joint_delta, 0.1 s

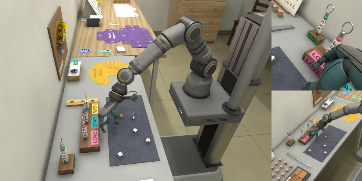R joints -24 31 -5 96 52 23 -36, 539 259 55, -12 32 -94, 94 34 0, 23, tips 13 15 104, 13 64 106, 6 37 62. Torso joints 459. Camera 546 812 665, -15 -78 -60, -99 15 5

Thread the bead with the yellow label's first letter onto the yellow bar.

R447546520457483487518500t500500500i500501500m500500500
